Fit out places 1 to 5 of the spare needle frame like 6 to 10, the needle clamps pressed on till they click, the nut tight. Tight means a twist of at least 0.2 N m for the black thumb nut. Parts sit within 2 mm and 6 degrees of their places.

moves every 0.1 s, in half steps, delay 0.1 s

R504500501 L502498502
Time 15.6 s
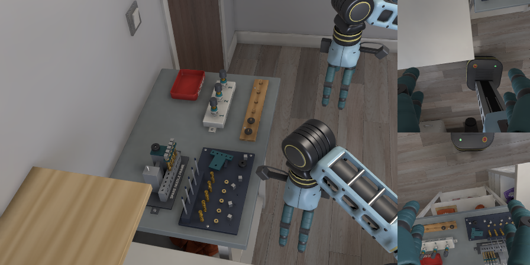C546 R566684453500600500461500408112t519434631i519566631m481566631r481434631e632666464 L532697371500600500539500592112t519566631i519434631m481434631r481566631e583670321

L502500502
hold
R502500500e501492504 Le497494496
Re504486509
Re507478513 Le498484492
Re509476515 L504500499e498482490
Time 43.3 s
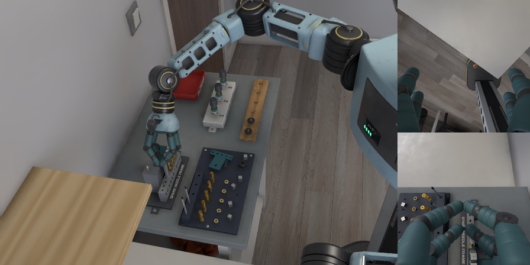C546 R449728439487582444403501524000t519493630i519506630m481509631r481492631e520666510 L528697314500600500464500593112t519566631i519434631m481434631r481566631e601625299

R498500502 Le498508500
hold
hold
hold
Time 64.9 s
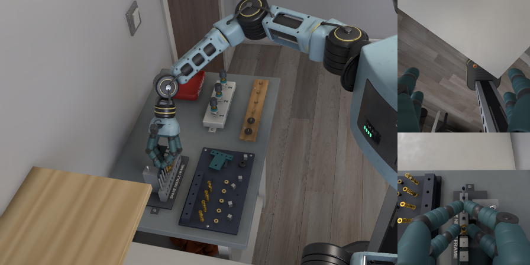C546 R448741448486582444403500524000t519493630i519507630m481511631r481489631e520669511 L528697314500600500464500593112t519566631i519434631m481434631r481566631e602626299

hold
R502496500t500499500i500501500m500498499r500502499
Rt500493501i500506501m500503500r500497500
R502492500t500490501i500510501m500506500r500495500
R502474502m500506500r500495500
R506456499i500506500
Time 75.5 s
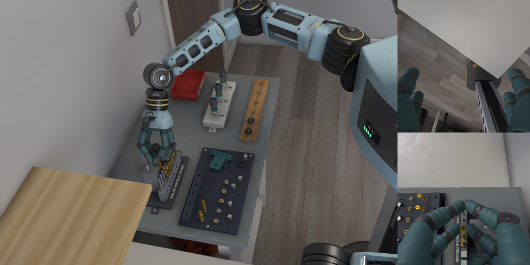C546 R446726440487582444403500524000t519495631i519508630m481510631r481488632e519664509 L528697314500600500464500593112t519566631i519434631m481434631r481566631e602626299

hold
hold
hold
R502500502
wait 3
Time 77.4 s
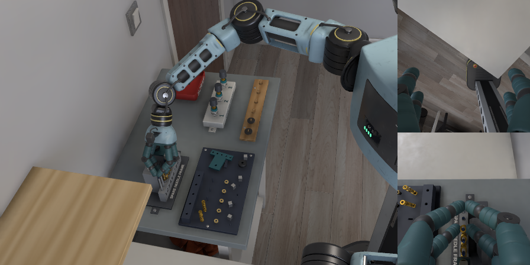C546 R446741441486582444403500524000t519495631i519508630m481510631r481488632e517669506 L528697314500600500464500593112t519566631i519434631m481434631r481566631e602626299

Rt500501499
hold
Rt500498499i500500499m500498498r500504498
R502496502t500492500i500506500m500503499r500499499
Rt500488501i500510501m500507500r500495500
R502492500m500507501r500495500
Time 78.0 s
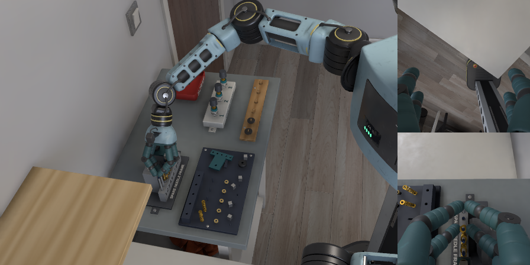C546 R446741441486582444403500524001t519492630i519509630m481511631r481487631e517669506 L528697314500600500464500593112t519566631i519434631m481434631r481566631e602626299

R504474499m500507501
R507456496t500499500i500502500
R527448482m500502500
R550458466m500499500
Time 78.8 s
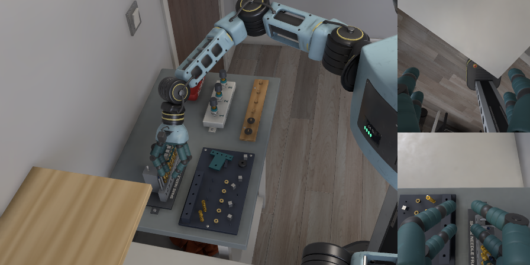C546 R458735432486582445403500524019t519483631i519517631m481517631r481483631e521666511 L528697314500600500464500593112t519566631i519434631m481434631r481566631e602626299

R584574443
R568572454
R544562473
R520546488
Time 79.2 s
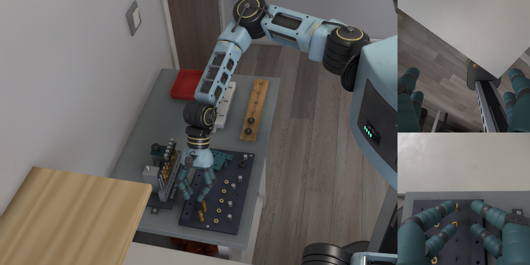C546 R472748422486582445403500524019t519483631i519517631m481517631r481483631e519668509 L528697314500600500464500593112t519566631i519434631m481434631r481566631e602626299

R508526498
hold
hold
hold
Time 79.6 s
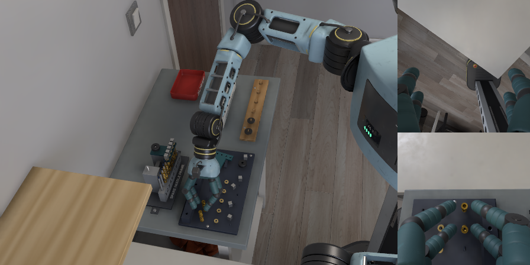C546 R475754420486582444403500524019t519483631i519517631m481517631r481483631e517670507 L528697314500600500464500593112t519566631i519434631m481434631r481566631e602626299

hold
R500498500
Rt500505500i500495500m500494500r500506500
hold
Rt500505500m500494500r500506500
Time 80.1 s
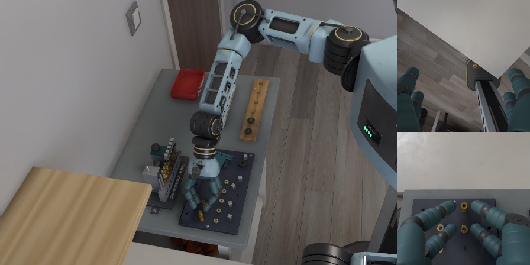C546 R475754420486582444403500524017t519484631i519517631m481516631r481483631e517670507 L528697314500600500464500593112t519566631i519434631m481434631r481566631e602626299

Rt500505500i500495500m500494500r500506500
Rt500505500i500495500m500497500r500504500
Rt500505500i500495500m500499499r500501499
R502496500t500505500i500495500
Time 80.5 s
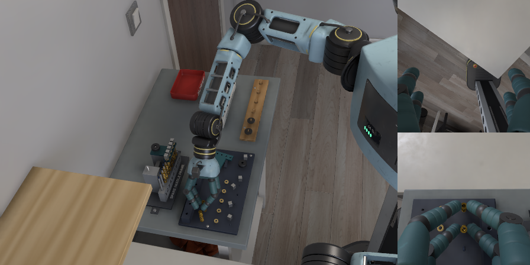C546 R475754420486582444403500524004t519491631i519511631m481512632r481488632e517670507 L528697314500600500464500593112t519566631i519434631m481434631r481566631e602626299

R502486500i500495500
R502472500t500502499i500497499m500494498r500506498
R502460500t500503498i500496498m500492498r500508498
R502452502m500493498e506482511
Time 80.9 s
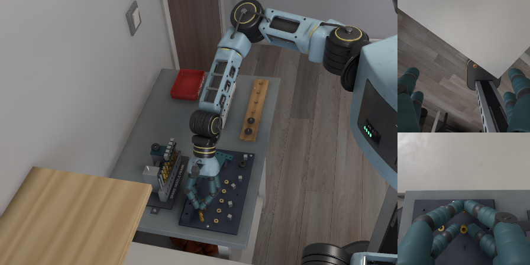C546 R475752420486582444403500524000t519494632i519507632m481512631r481488631e518669508 L528697314500600500464500593112t519566631i519434631m481434631r481566631e602626299

R493440505
R480430514t500502499
R449422530r500507497
R418422549
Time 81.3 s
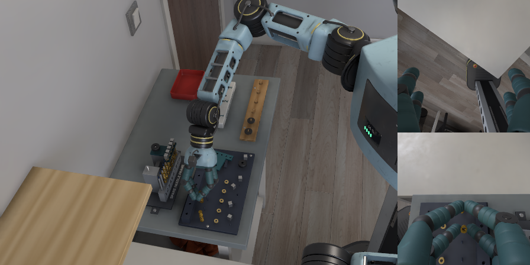C546 R473742421486582444403500524000t519494631i519507631m481511632r481489632e520666510 L528697314500600500464500593112t519566631i519434631m481434631r481566631e602626299

R398426561
R394432564
R403454554
R421478542
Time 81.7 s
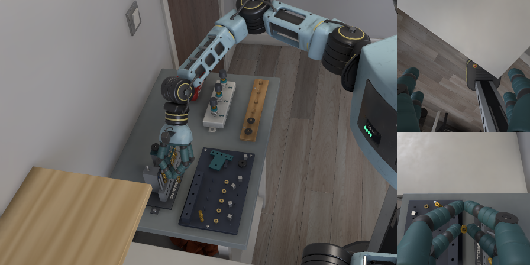C546 R456728431487582444403500524000t519494631i519507631m481511632r481489632e520664510 L528697314500600500464500593112t519566631i519434631m481434631r481566631e602626299

R450494526
hold
R496500503
hold
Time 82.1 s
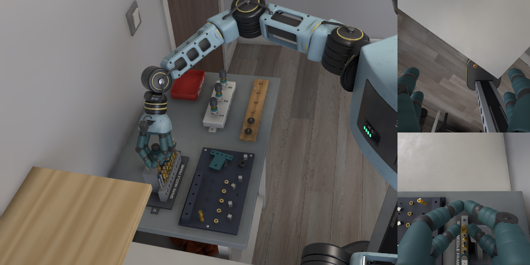C546 R445726437487582444403501524000t519494631i519507631m481511632r481489632e517665507 L528697314500600500464500593112t519566631i519434631m481434631r481566631e602626299

hold
R504508499
R504518499
R504532499
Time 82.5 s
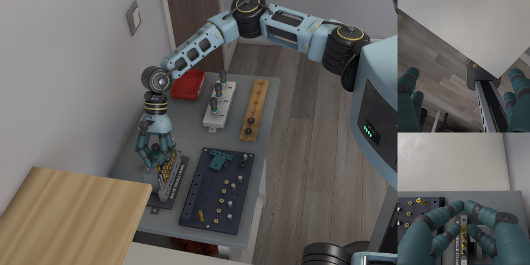C546 R445726437486582444403500524000t519494631i519507631m481511632r481489632e517665507 L528697314500600500464500593112t519566631i519434631m481434631r481566631e602626299

R504542499e492508491
R502552502e490510490
R502556502
R502548502
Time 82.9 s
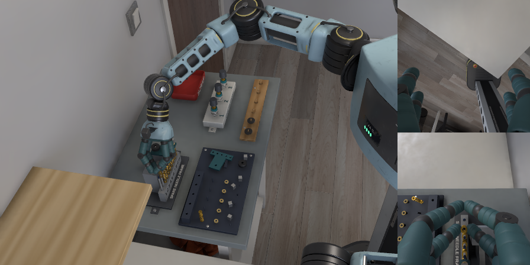C546 R445733437486582444403500524000t519494631i519507631m481511632r481489632e516666506 L528697314500600500464500593112t519566631i519434631m481434631r481566631e602626299

R504536499
hold
R504508499
R502500500
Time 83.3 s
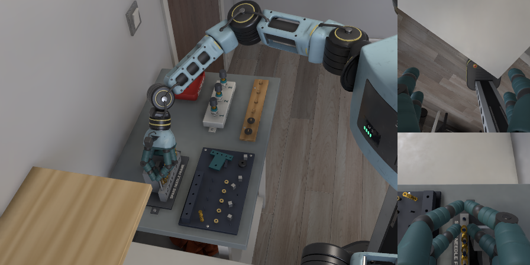C546 R445741437486582444403500524000t519494631i519507631m481511632r481489632e515669504 L528697314500600500464500593112t519566631i519434631m481434631r481566631e602626299

hold
hold
hold
Rt500502499i500497498
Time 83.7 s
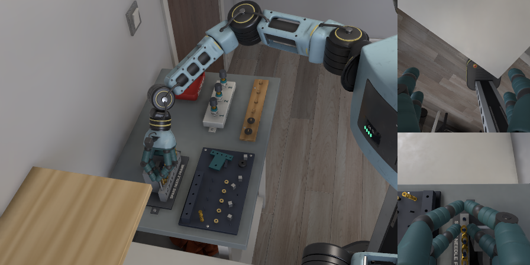C546 R445741437486582444403500524000t519494631i519507631m481511631r481489632e515669504 L528697314500600500464500593112t519566631i519434631m481434631r481566631e602626299

R502496500t500498499i500500499m500497498r500504498
Rt500492500i500506500m500502499r500498499
R502492502t500490501i500509501m500506500r500494500
R502482502t500491501i500509501m500506500r500494500
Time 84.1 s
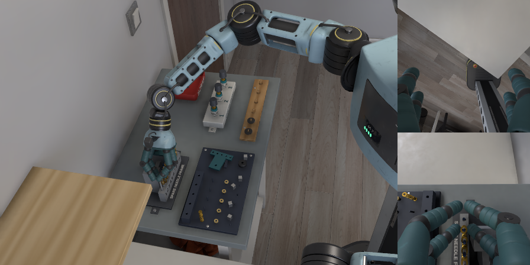C546 R445741437486582444403500524005t519489631i519510631m481512631r481488631e515669504 L528697314500600500464500593112t519566631i519434631m481434631r481566631e602626299

R504468499
R504456499m500502500
R507450496
R526448477
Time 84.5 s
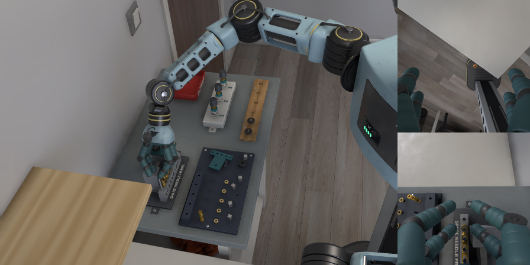C546 R446735437486582444403500524019t519483631i519517631m481517631r481482631e516667505 L528697314500600500464500593112t519566631i519434631m481434631r481566631e602626299

R552456453
R578484432e510482510
R594518418
R596554416
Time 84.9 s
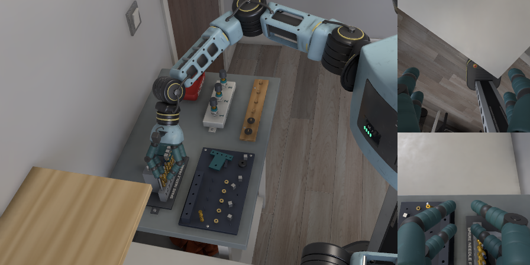C546 R455730428486582445403499524019t519482631i519517631m481517631r481482631e518664508 L528697314500600500464500593112t519566631i519434631m481434631r481566631e602626299

R588578421
R573592435
R557592450
R535578471e475518464
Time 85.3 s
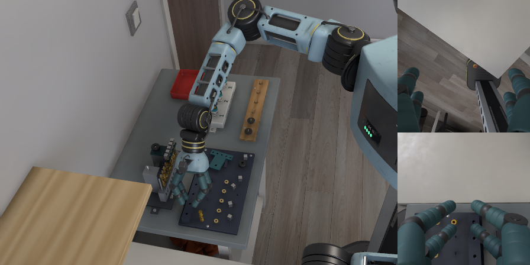C546 R469743414486582445403500524019t519482631i519517631m481517631r481482631e515665504 L528697314500600500464500593112t519566631i519434631m481434631r481566631e602626299

R518560488
R506536499
hold
hold
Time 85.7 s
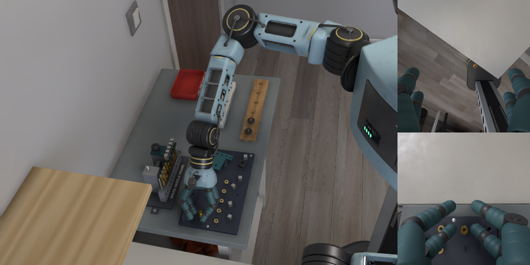C546 R473754412486582444403500524019t519482631i519517631m481517631r481482631e512668500 L528697314500600500464500593112t519566631i519434631m481434631r481566631e602626299

hold
R502498502
Rt500506500i500494500m500495500r500506500
hold
Rt500506500i500494500m500495500r500506500
Rt500506500i500494500m500495500r500506500
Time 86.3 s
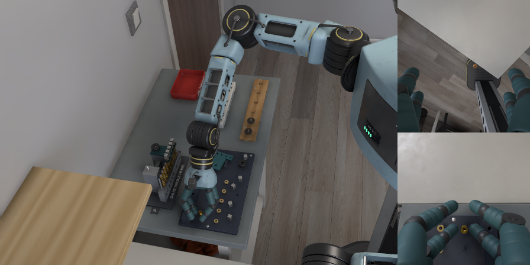C546 R473754412486582444403500524011t519487631i519514632m481514631r481486631e512668500 L528697314500600500464500593112t519566631i519434631m481434631r481566631e602626299

Rt500506500i500494500m500495500r500506500
Rt500506500i500494500m500499500r500501500
R502496500t500502499i500497498m500495498r500505498
R502486500t500504497i500493496m500490496r500510495
